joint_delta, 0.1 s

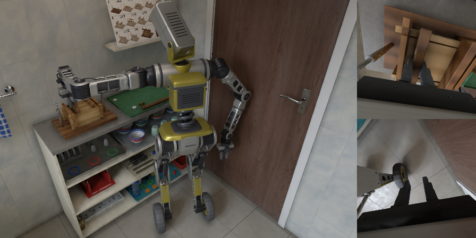R joints 16 45 -112 70 0 -23 106, 81 -330 466, 0 0 -100, 0 -100 0, 30. L joints 81 112 -84 97 93 -87 10, 231 597 958, 0 0 -100, 42 -91 0, 18. Torso joints 411. Base. Camera -1228 371 1743, 81 -23 -55, -27 -96 0

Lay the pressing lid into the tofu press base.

L500500498500500502500511
